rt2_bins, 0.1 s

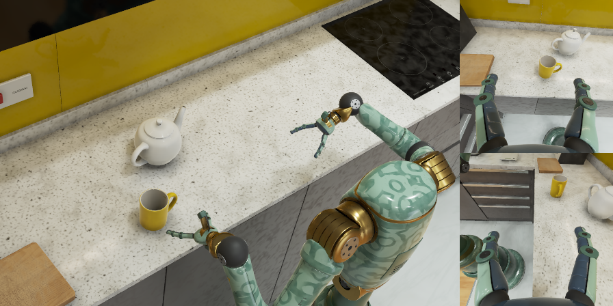R 356 -85 211, 2 90 -44, 100 3 9, 83, tips 0 -50 96, 0 49 97. L 276 380 274, 90 0 -44, 0 -100 0, 83, tips 0 50 96, 0 -49 97. Camera -400 984 1508, 47 -49 -73, -61 -78 12

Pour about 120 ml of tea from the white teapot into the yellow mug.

0 128 128 120 128 128 128 0 128 128 128 128 128 128 128 128 120 128 128 128 0 128 128 128 128 128 128
